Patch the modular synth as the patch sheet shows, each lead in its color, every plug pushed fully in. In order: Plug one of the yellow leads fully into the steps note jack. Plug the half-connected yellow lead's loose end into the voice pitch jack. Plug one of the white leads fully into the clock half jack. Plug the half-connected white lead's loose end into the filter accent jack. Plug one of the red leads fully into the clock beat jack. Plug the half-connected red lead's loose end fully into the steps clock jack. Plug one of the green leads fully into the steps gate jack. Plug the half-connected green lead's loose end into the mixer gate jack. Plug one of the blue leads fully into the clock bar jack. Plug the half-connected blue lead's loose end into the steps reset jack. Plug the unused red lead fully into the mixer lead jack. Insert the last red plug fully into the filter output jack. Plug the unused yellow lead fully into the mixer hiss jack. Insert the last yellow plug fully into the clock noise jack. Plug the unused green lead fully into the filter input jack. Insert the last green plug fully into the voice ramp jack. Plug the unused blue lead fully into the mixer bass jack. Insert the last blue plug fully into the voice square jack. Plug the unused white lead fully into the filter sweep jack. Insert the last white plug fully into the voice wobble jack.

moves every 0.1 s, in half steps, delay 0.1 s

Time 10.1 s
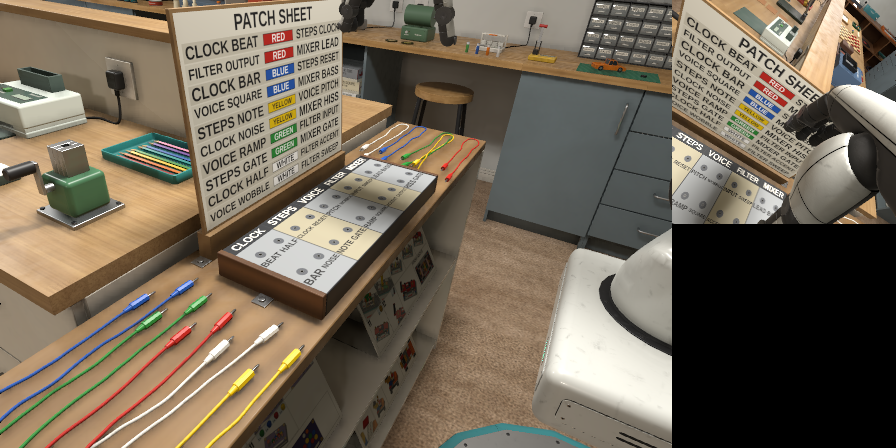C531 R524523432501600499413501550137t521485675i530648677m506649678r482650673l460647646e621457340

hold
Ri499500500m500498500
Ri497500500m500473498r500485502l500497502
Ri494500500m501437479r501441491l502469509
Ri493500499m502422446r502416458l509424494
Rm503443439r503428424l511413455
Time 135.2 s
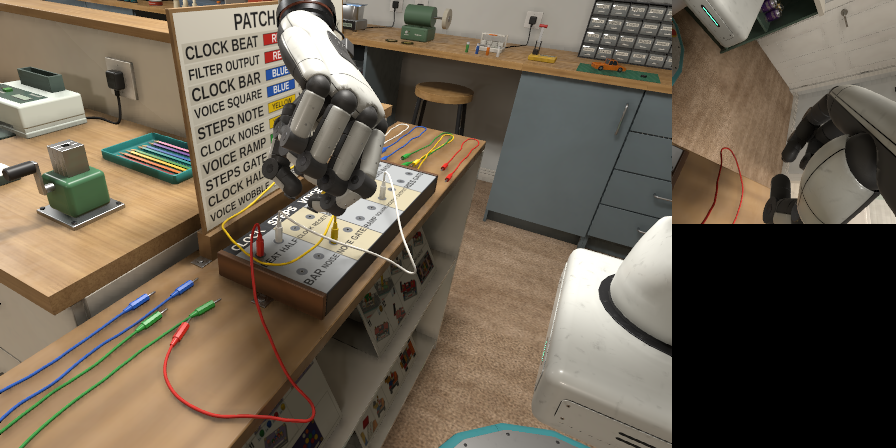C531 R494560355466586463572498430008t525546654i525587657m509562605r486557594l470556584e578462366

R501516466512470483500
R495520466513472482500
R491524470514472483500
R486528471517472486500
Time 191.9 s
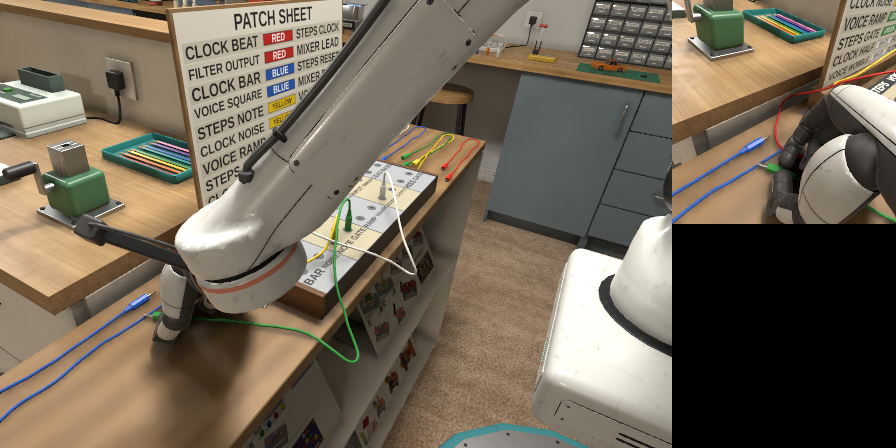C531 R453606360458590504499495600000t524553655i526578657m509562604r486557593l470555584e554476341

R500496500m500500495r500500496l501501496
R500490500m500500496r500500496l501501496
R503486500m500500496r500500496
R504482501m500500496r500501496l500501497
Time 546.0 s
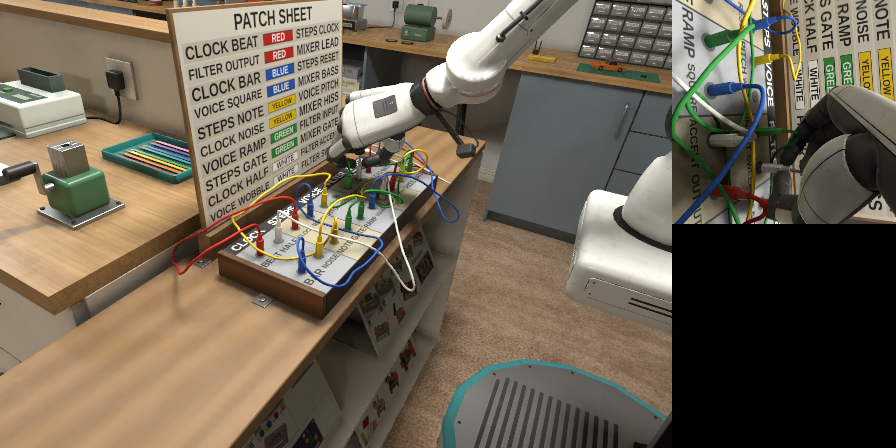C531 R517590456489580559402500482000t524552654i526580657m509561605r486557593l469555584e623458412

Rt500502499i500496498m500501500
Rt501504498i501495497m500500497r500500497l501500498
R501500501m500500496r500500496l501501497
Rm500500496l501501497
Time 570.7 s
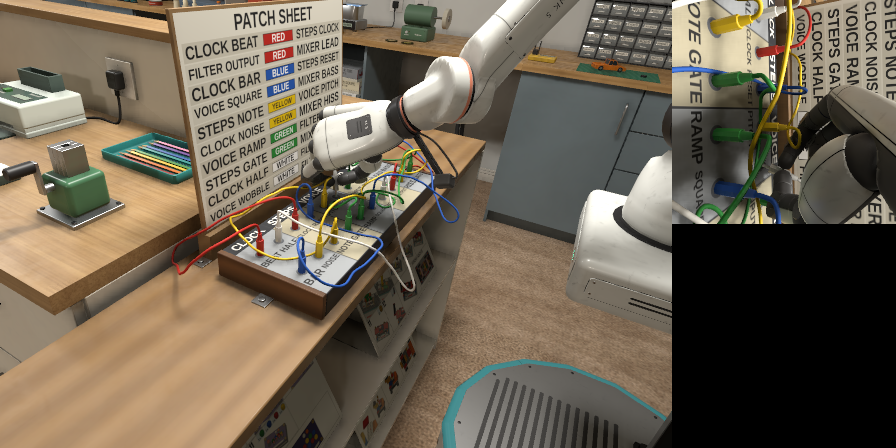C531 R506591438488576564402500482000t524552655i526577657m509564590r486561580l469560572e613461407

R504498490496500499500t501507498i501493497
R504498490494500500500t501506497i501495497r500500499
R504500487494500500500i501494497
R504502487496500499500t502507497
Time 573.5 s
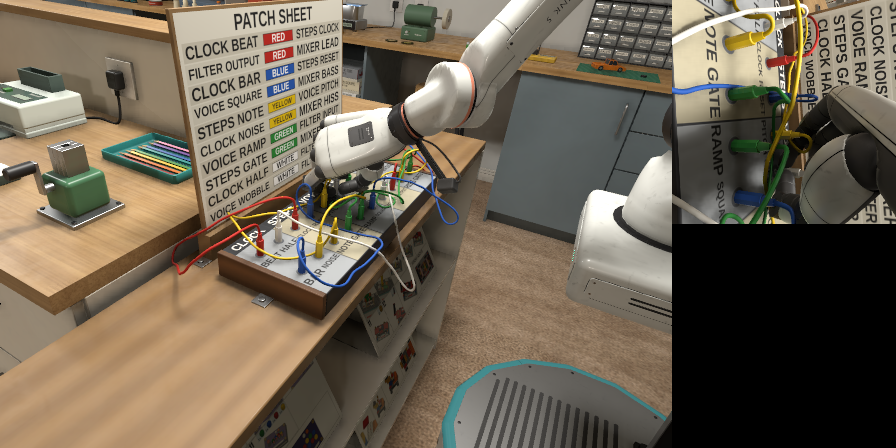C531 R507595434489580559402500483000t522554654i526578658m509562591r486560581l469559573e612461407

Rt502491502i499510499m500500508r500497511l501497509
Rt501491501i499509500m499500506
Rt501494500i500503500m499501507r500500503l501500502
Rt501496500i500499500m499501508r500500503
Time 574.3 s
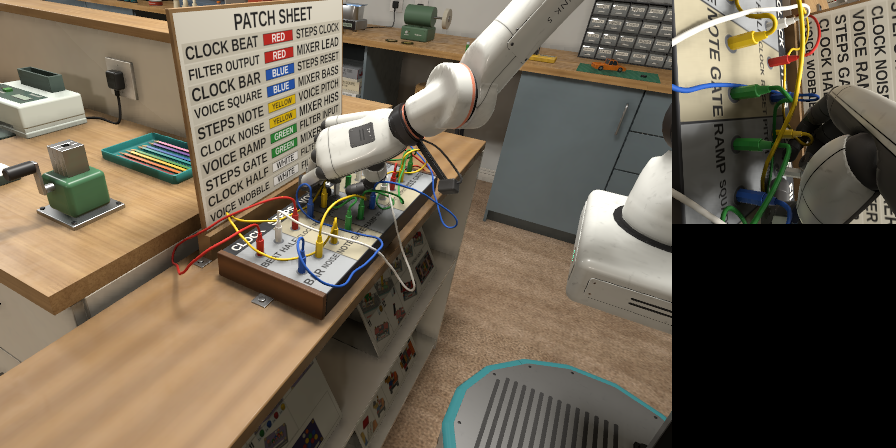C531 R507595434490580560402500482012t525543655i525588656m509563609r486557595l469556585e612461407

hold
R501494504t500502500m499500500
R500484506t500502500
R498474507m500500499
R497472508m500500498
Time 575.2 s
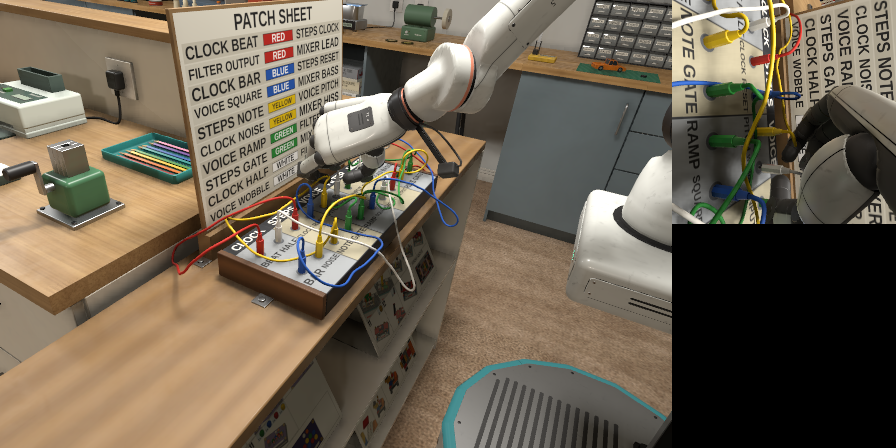C531 R506589436490580559402500482008t525546655i525587656m509562607r486557594l469556585e616460407

Rt499505500i500495500
hold
hold
Rt500503500i500495500
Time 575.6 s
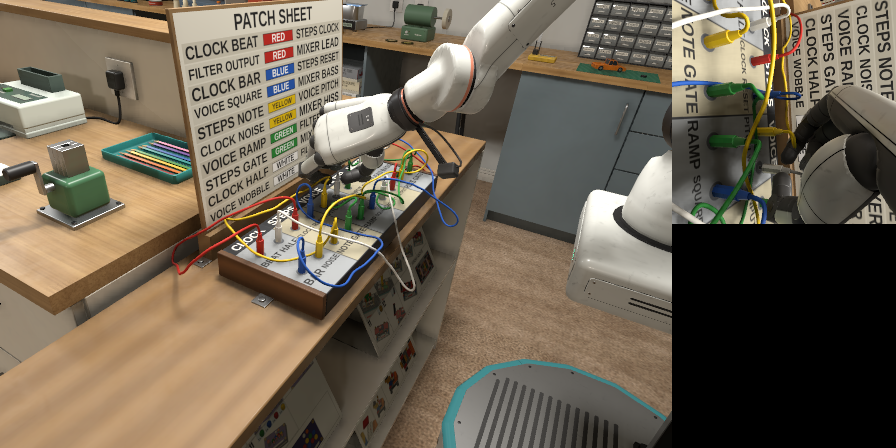C531 R506590436490580560402500483001t524550655i525584657m509561605r486557594l469556585e616460407

Ri501495500
Rt501503500i501495500
Rt501499500i501494500
Rt500502498i500497498
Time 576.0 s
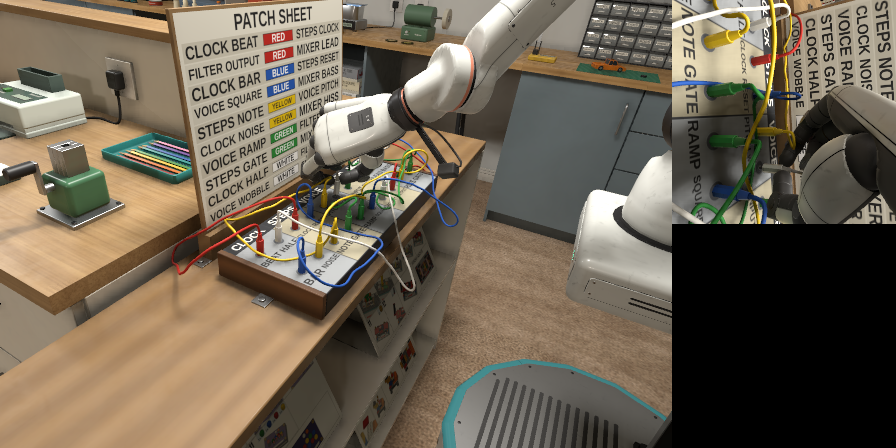C531 R506590436490580560402500483000t524552655i526580657m509561605r486557594l469556585e616460407

Rt501510495i501490494m500500496r500501497l501500497
Rt502517492i503485491m500499495r500500496l501501496
Rt502517492m500500495r500500496
Rt503515493m500500495r500500496l501501496
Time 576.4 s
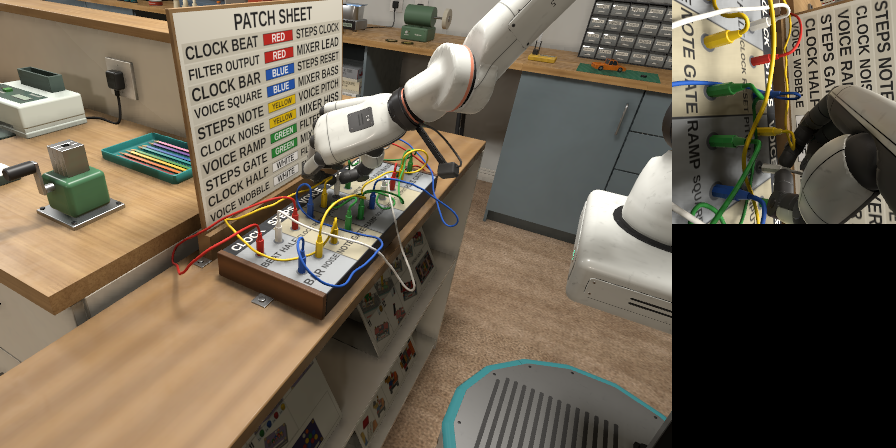C531 R506589436490580560402500483000t524553654i527577656m509561601r486557591l470556582e616460407

Rt503516492i502485491m500500495r500500496
Rt503517492i502484491m500500496r500501496l501501497
Ri500483490m500500496r500501496l500501497
Rt503518491m500500496r500501496l500501497
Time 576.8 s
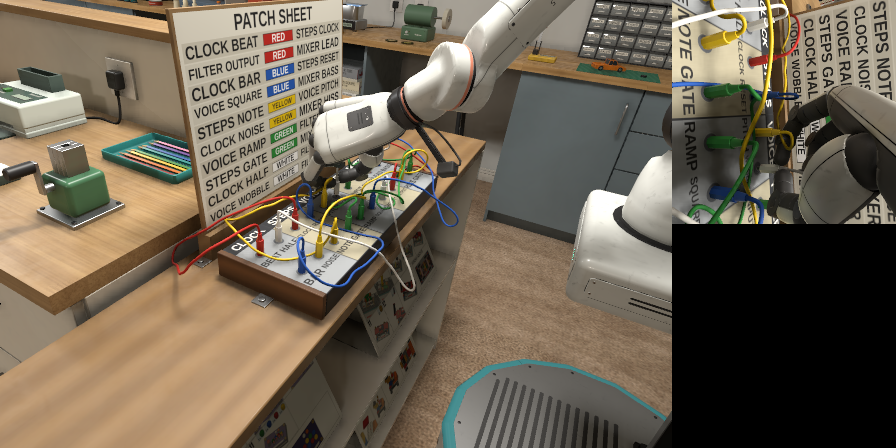C531 R506589436489580560402500483000t523554655i532577657m509561596r486558586l470557578e616460407

Rm500500496r500501496l500501497
R501500501m500501496r499501496l500501497
hold
R504502502m500502498r499502498l500501498
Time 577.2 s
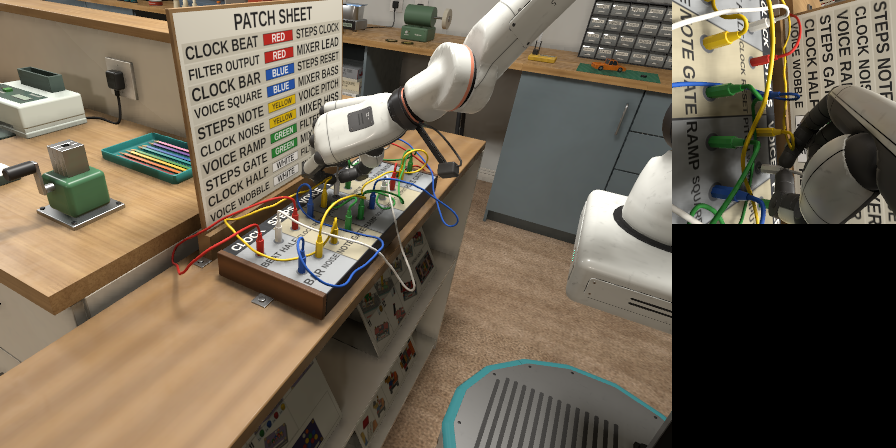C531 R506589436490580560402500483000t522554655i526577656m509562591r486559581l469559574e616460407

R508504503
R507506504
R506510503
R506514503
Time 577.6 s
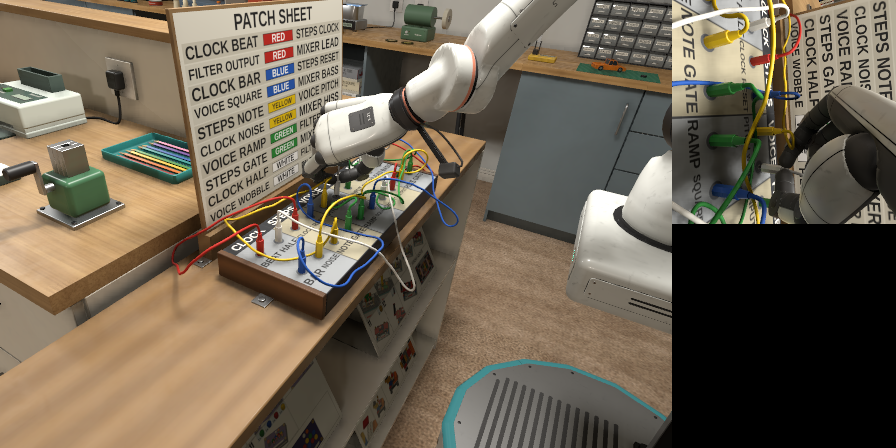C531 R507589436489580560402500482000t522554655i526577656m509564589r485560580l469560573e617460407

R506518503
R507522504
R507524504
R507526504
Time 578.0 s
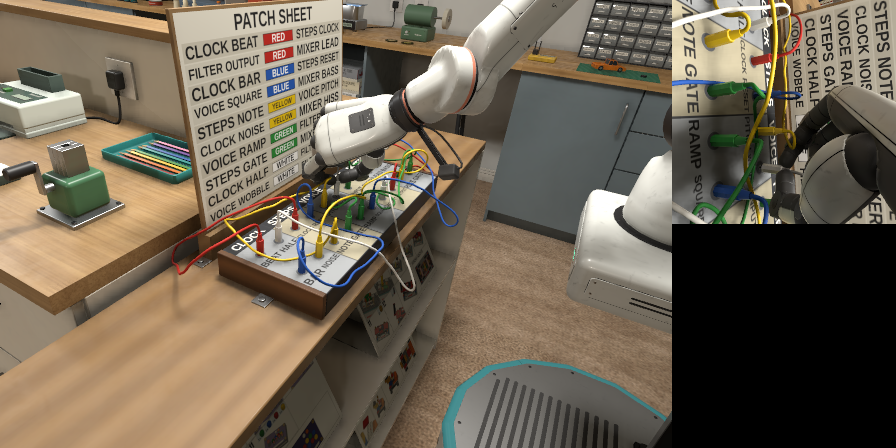C531 R506590436489579560402499482000t521554654i526578656m509564589r485560580l469560573e616460407

hold
hold
hold
R505522509
hold
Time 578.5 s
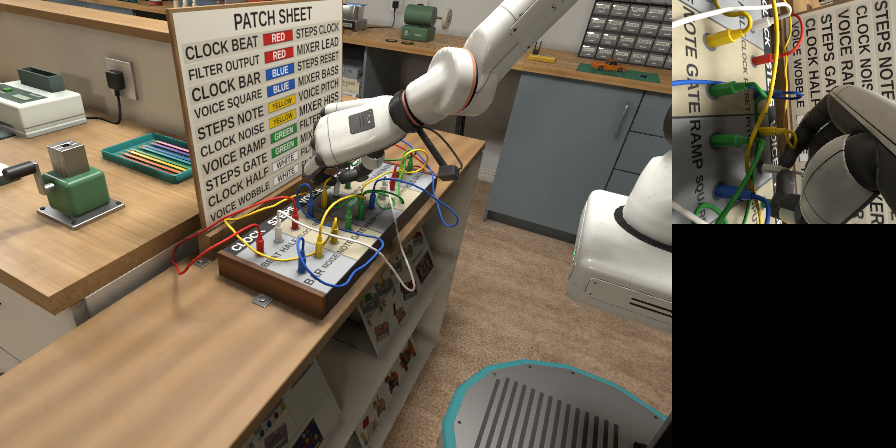C531 R506590436489580559402499482000t521554654i526577655m509564589r485560580l469560573e615460407

R506522506
R507522502
hold
R506522506
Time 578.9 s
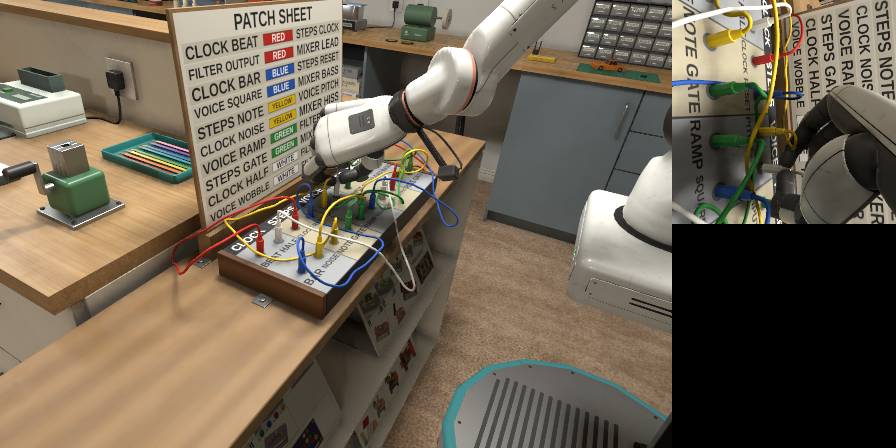C531 R507591436489580559402499482000t522554654i526578656m509564589r485560580l469560573e615460407

hold
hold
R506508506t505516493i503485493m500500501l501499501
R506504506t504507497i501495497m500497505r500499505l500500503
R506504506t503496500i499506500m500500508r500497511l502496507
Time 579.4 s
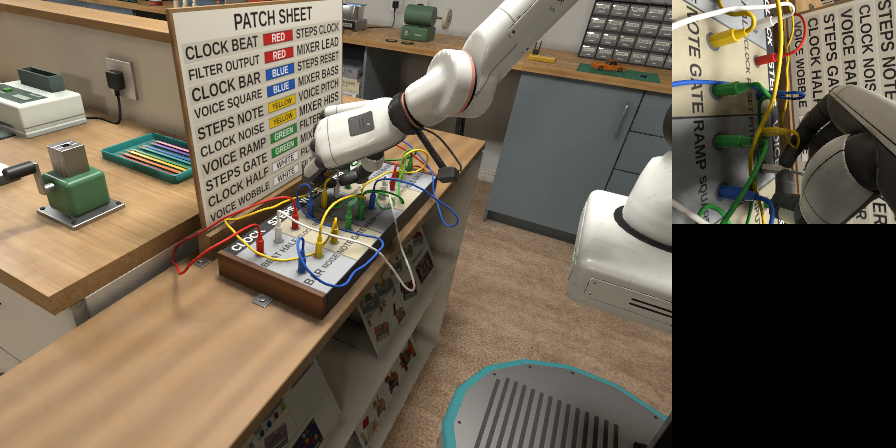C531 R507591436489580559402500482000t522554654i526578656m509564589r485560580l469560573e615460407

R506504506t502492501i498510500m500498512l501498506
Rt502490502i498510502m500500506r500499504
Rt500494501i498508501m500500503r500500503l500499502
Ri500502500m500500503r500500503l500500502
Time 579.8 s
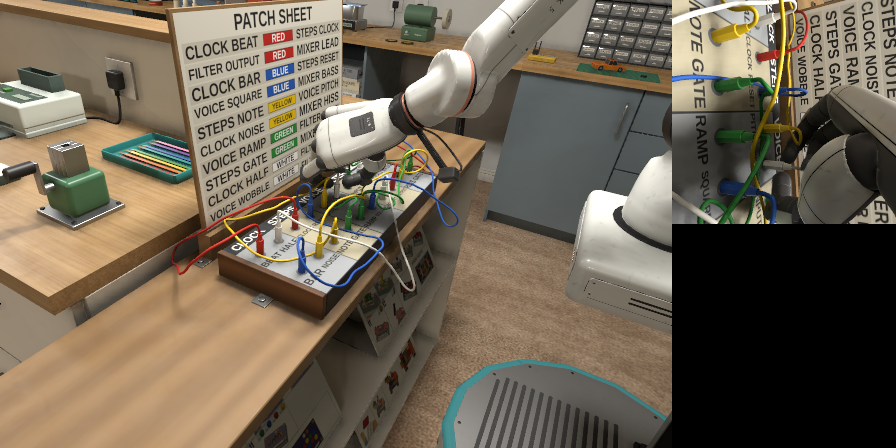C531 R507592437490580559402500483005t525547655i525587656m509561601r486557590l470557580e615460407

Ri500499500m500500503l500500502
Rt500501500m500500503r500500502l500500502
Rm500501503l500500502
Rm500501504
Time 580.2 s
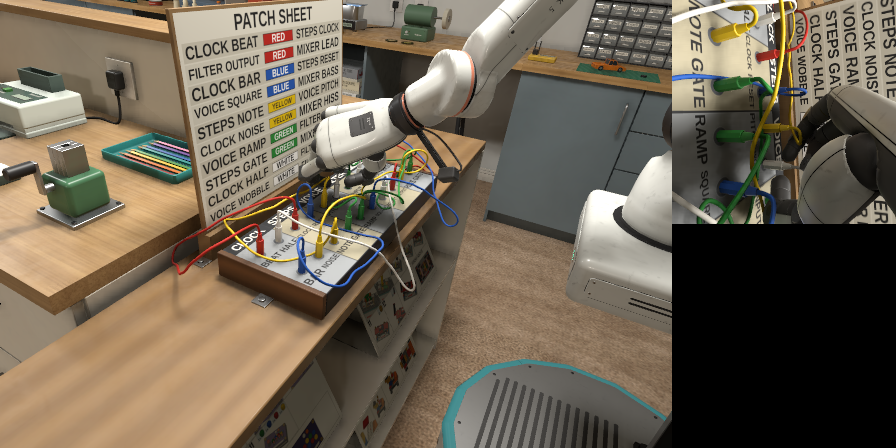C531 R507592437490580560402500483009t524545655i525588657m509561603r486557593l469556582e615460407

R503492494499498501500t500494500i500505500l501500502
R506476486500496503500t499488501i499511499l501499501
R509456480501496507500t498486501i498513501m499500501l501499501
R509440480501496513500i498510501m500500499
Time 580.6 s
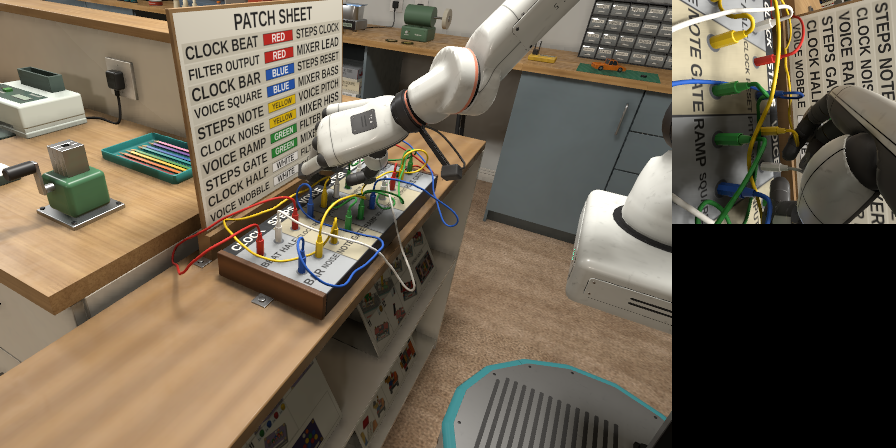C531 R507589435488580559402499481016t524541655i525593657m509562607r486557594l470556584e618459407

R509424483498496516500t499495501i498507502
R509406486498498518500i499504501
R509398492500498520500i500501500
R507400499500500520500i500498500
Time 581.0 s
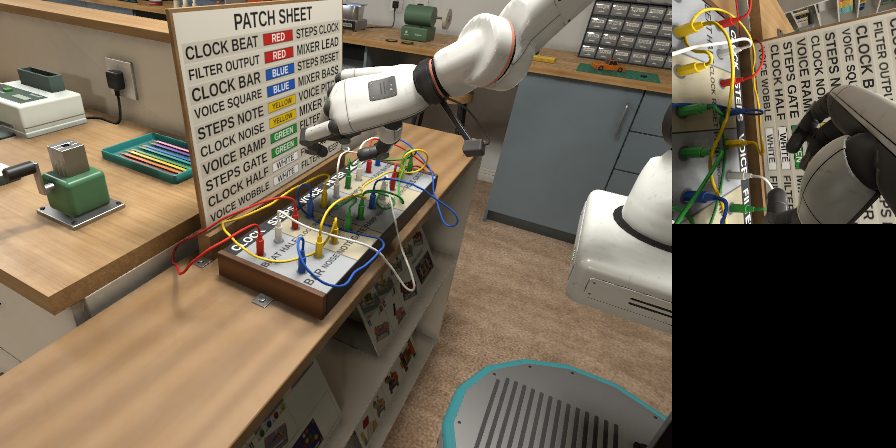C531 R508569430475577559404485478032t523531657i522605659m509562606r486557594l470555584e638456407

R504424504
R501456504500504494500
R497478503500504483500
R496484501500504480500
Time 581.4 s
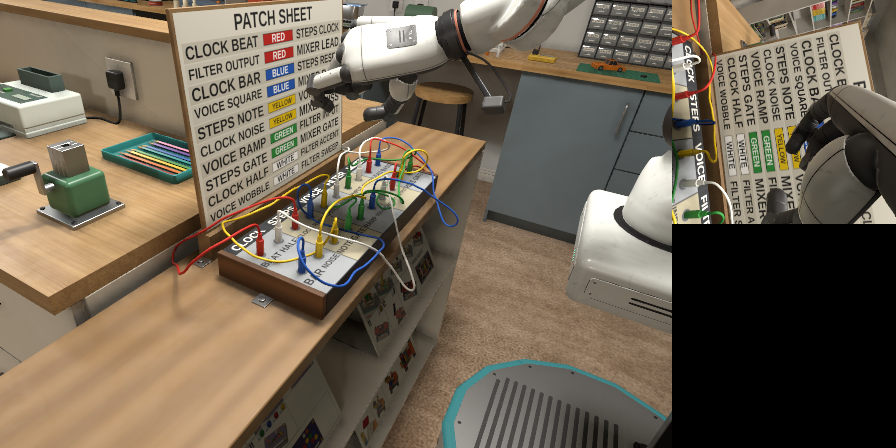C531 R509556431472576559404480479031t523531657i523602659m509562606r486557594l470555584e646455407

R496482501500504480500
R497482500499504479500
R499484499499504482500
R500492497500502489500
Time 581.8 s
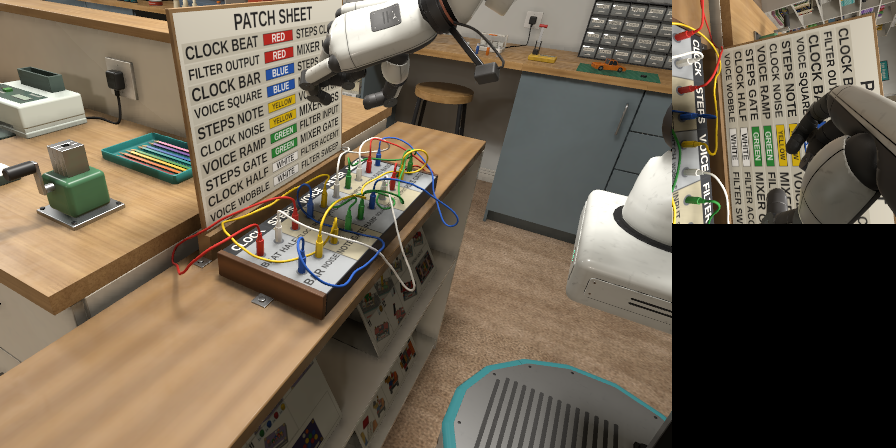C531 R508552431485579559402495482031t523531657i523602659m509562606r486557594l470555584e643455407

hold
hold
R503510500503500503500t500501498i500499498
R503524497507498504500t501507498i501494498
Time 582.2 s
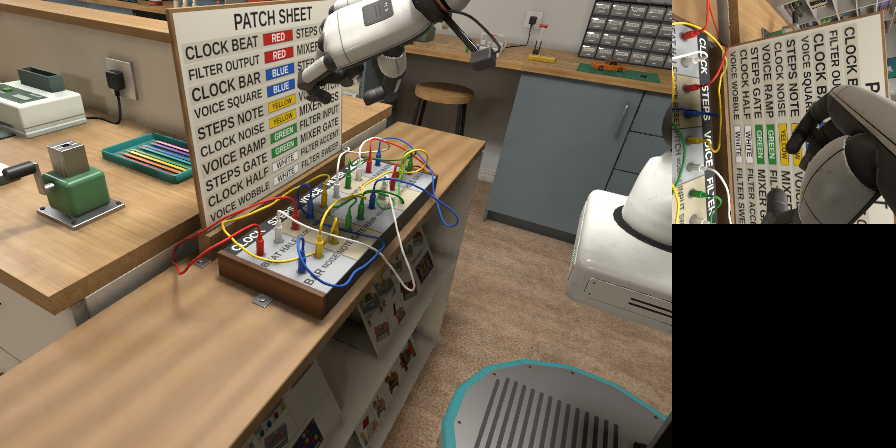C531 R508552430490579560402500483031t523531657i523602658m509562606r486557594l470555584e641455407

R501536496508498506500t502512498i502488498
R503542494510496507500
R503544494508494509500t501504500i501495500
R503546494505492509500i500496500
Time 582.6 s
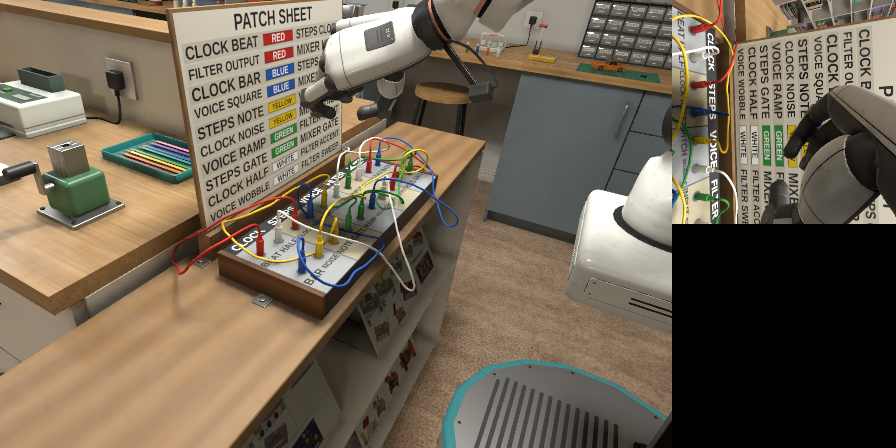C531 R508559429486575564402498481015t524541655i525592656m509562606r486557594l470555584e639456406

R504546496503492509500t500499500
R503544497500494506500t500501500
R500546503499496501500t500504500i500499500
R498550510499498496500t500502499i500497499m500500499r500500499
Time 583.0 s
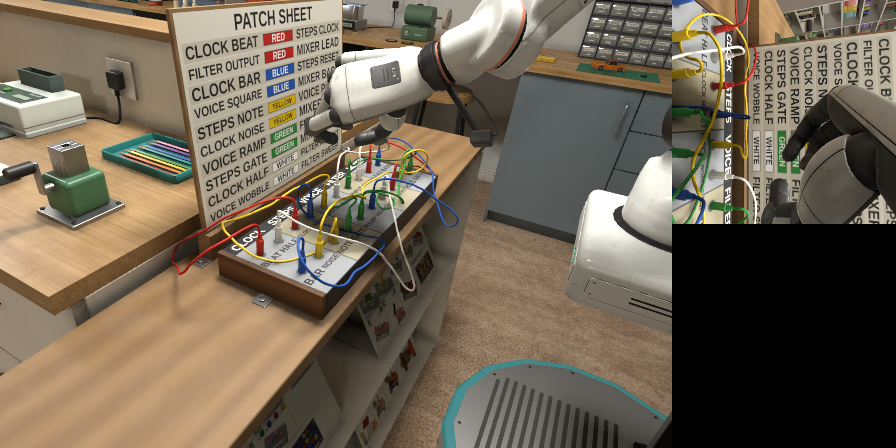C531 R508569428478573565403493476013t524541655i525589657m509562606r486557594l470555584e634456406

R498550516499500493500t500502500i500499500m499500500r500500501
R498548516500502492500t500501499i500498499r500500499
R497548514500502492500t500501500i500501500r500500501
R497546514499504493500t500501500
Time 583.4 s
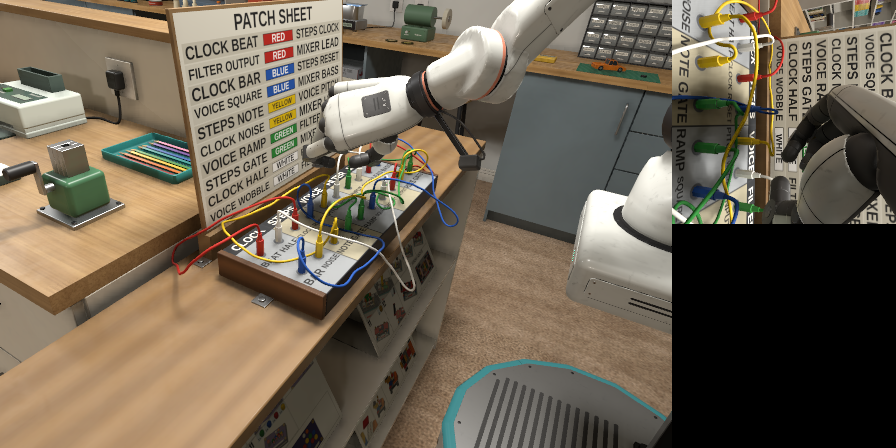C531 R507582431483574565403499476009t525544654i525587656m508562605r486557594l470555585e621458406

R498536513490508496500
R498528510484510498500
R500516506487506501500
Ri500501501
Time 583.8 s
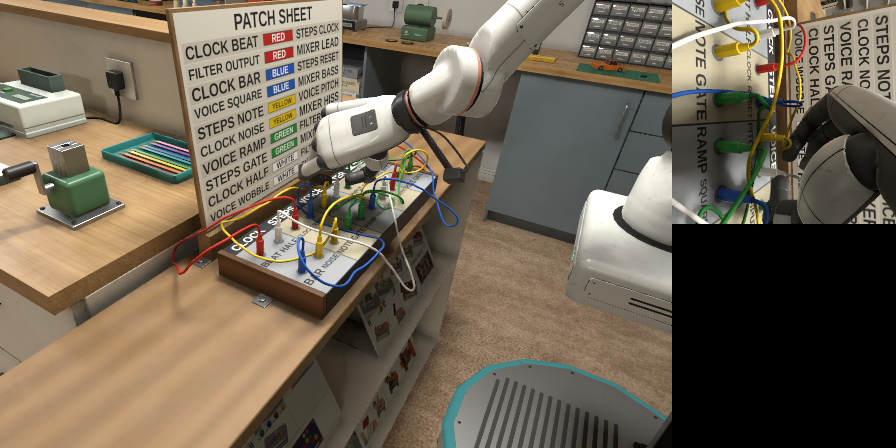C531 R507589433489578561402501481009t525545654i525588656m508562605r486557594l470555585e617460406

R503498500500500500500i499501501
hold
hold
R500502511
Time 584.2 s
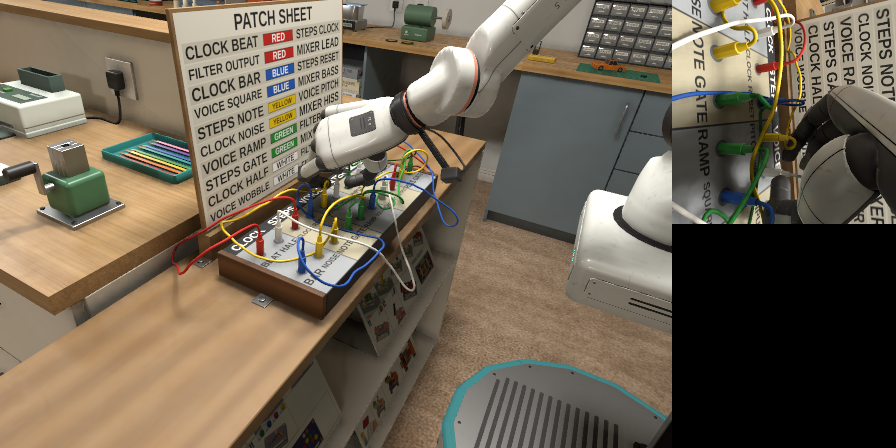C531 R507590433489580559402500482010t525545654i525589657m508562605r486557594l470555585e616460406

R498506521
R500504517
R500500506
hold
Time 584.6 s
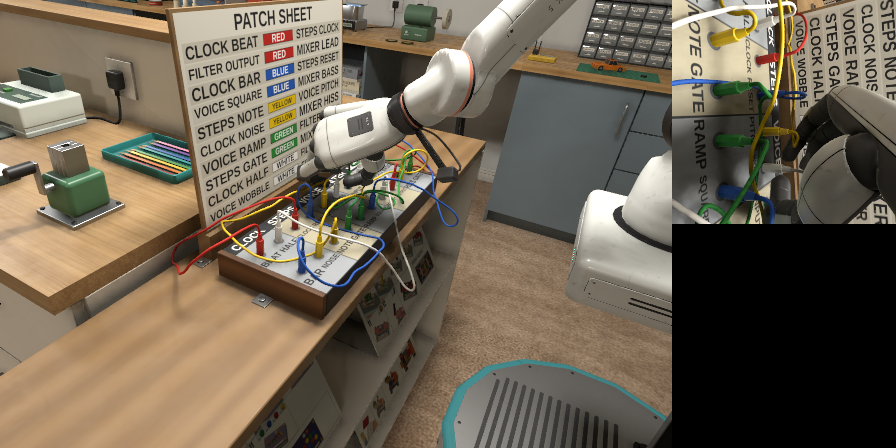C531 R506591436490580559402500482010t525545654i525589657m508562605r486557594l470555585e615460407

hold
Rt500503500i501497499
Rt500505500i501494499
Ri501495500
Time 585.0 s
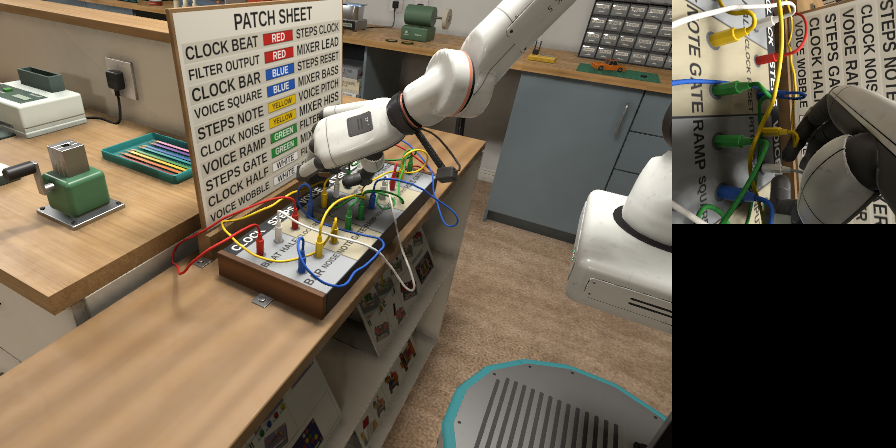C531 R506591436489580560402500482006t525547654i525587656m508562605r486557594l470555585e615460407

Rt500503500i500495500
Rt500502500i500495500
Rt499502500i500495500
Rt500503500i501495500
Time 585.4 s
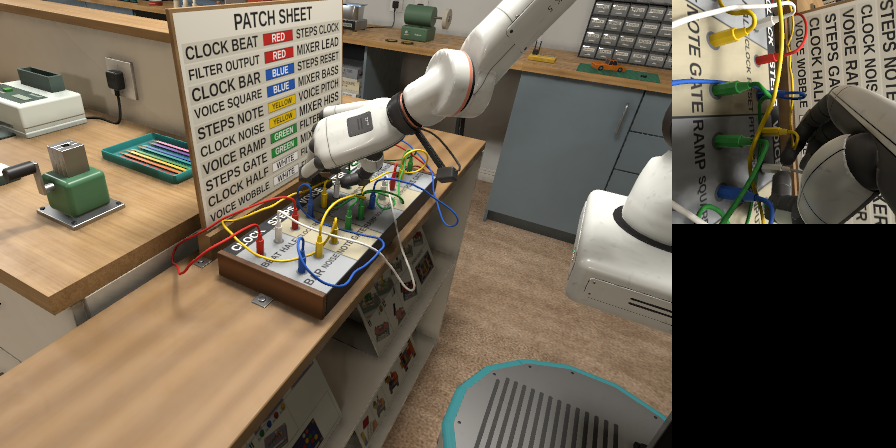C531 R506591436489580560402500482001t525550654i526582657m508562605r486557594l470555585e615460407

Rt500504500i501495500
Rt500499500i500494499
Rt500503499i500496498r500500499
Rt501510495i502489494m501500496r500500496l500501497
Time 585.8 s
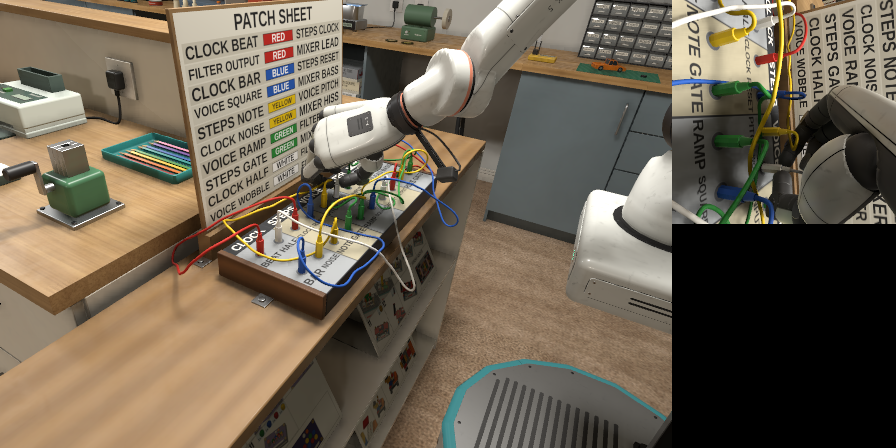C531 R506591436489580560402500482000t524551655i526579658m508562605r486557594l470555585e615460407

Rt502518492i503484490m501500495l501500496
Rt503518491i504483490r500500496l501501496
Rt503518491m500500495r500500496l501501496
Rm500500496r500500496
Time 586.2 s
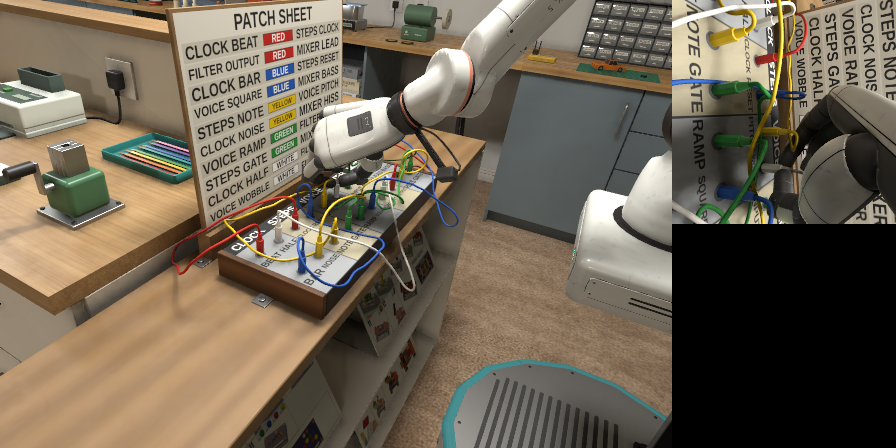C531 R506591436489580560402500482000t524553654i526577656m510562600r486557589l470556580e615460407

Rm500500496r500501496l501501497
Ri504483490m500500496r500501496l500501497
hold
R503500503m500500496r500501496l500501497
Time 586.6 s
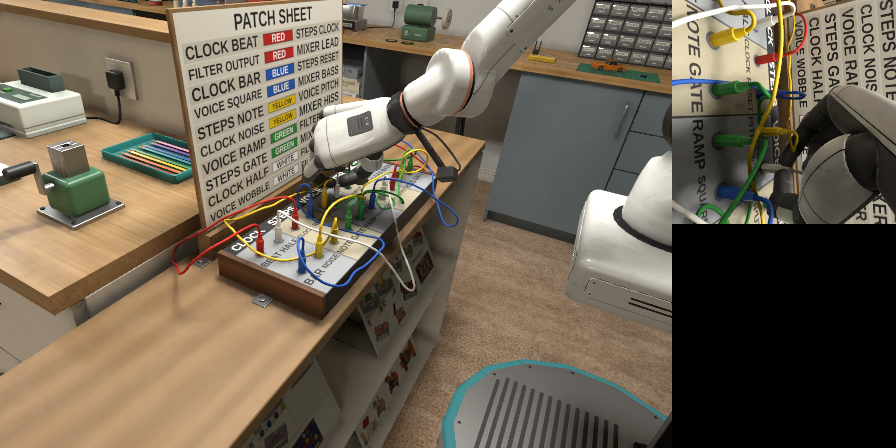C531 R506591436489580560402500482000t524553654i526577656m510562595r486557585l470558576e615460407

R504502504m500500496r500501496l500501497
R503506503
R503510500m500501497r499502498l500501498
R504512502
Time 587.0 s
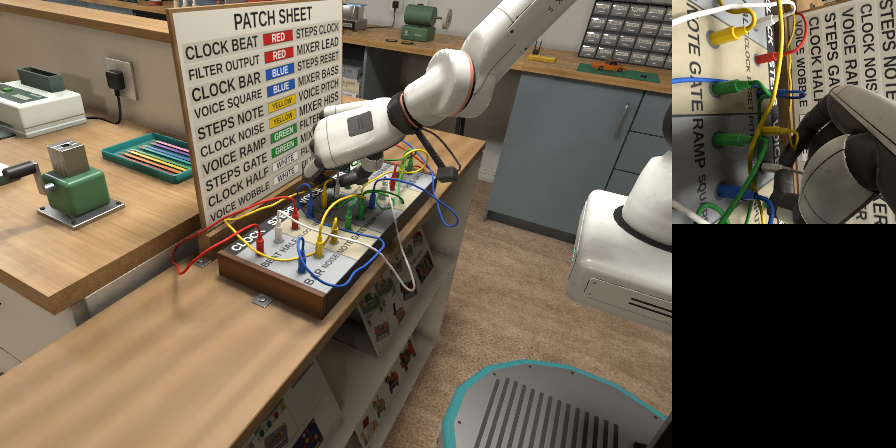C531 R506591436489580560402500482000t524553654i526577656m510562590r486558581l469559573e615460407

R503514503
Rm500501500r500502499
R504514504
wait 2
R503508503t503515493i503486492m499500501r500500501l500500501
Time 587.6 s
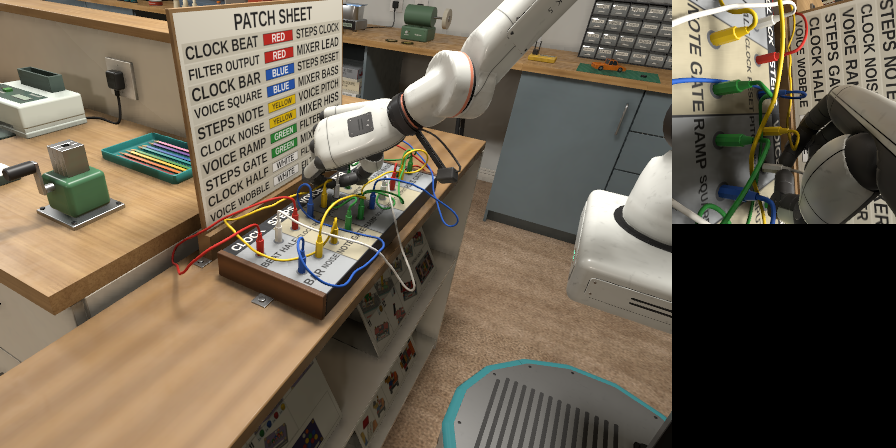C531 R506592436489580559402500482000t523553653i526577656m510564589r486561579l469560572e614460407

R503504503t502507497i501495496m500497505r500497504l501499502
R503504503t501496500i499507499m499500508r500499507l501498506
Rt501493501i498510500m500499509r500498508l501497507
R503502503t501491502i498510501m500500507r500499506
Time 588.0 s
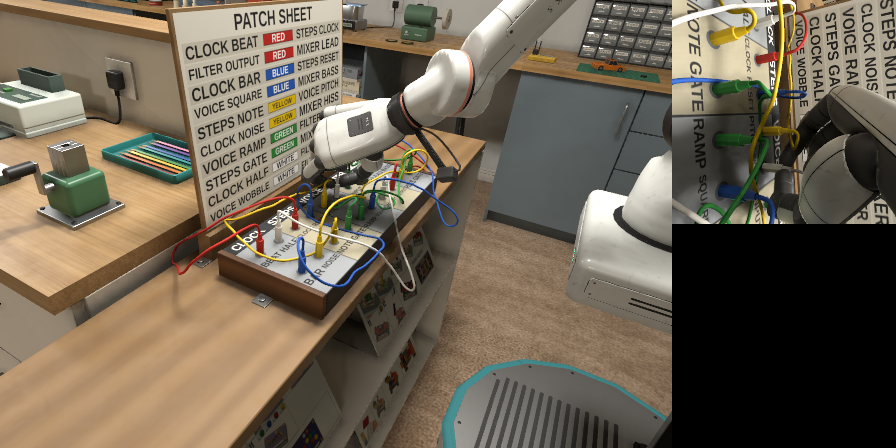C531 R506592436489580559402500482000t523553653i526579655m509561594r486559583l469558575e615460407

Rm500500503r500500503
Rt500498501i500502501m500500503r500500503l500500502
Ri500499500m500500503r500500503l500500502
R501496499t500499500i500501500m500500503l500500502
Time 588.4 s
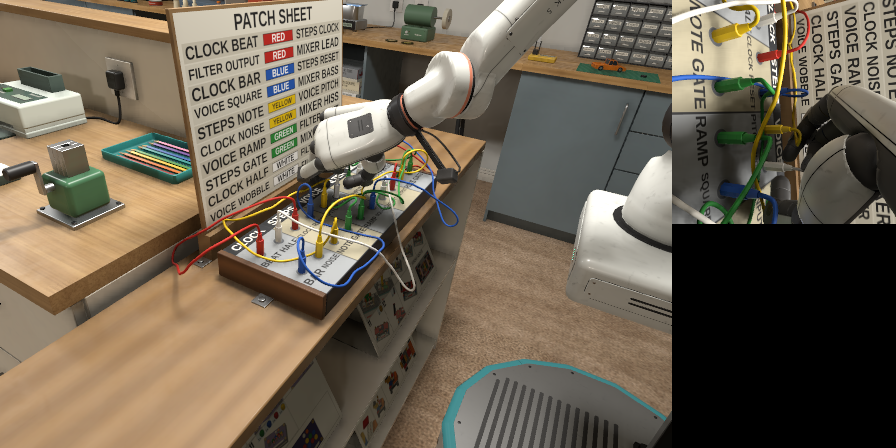C531 R507592436489580559402500482010t524544655i525589657m509562600r486559589l469556580e614460407

R504484490500498503500t500493500i499507500m500500504r500499502l501500502
R507466482500496506500t499488500i498512500m499501504r500499502l501500502
R509446478501496510500t498488501i498512501
R509430480500496514500t499492501i499509501m500500501l500499502
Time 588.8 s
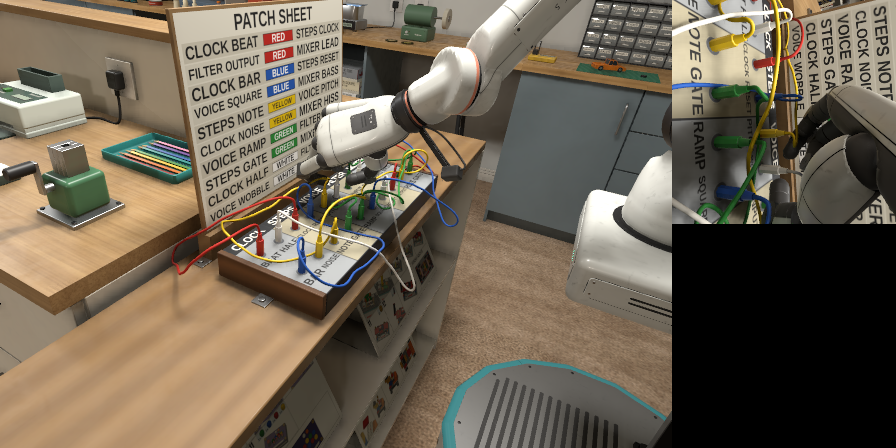C531 R507589434487579559402498481018t524539655i524595657m509562605r486557593l470556583e618459407

R507412485500496517500i499506501
R510402490498498518500
R509398495498498521500i500499500
R507410502500500517500
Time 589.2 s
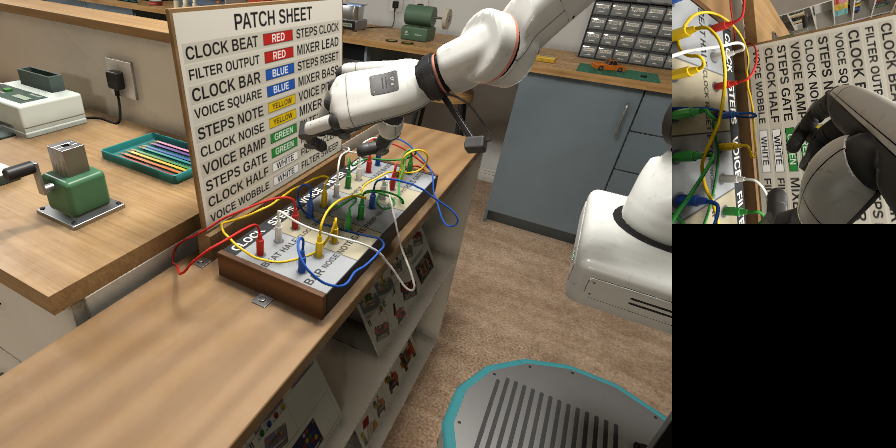C531 R508570430475577559404485478031t523531656i523605658m509562606r486557593l469555585e635456406

R500438506500504503500
R499470504499506487500
R496482501500504480500
R496482501500504480500
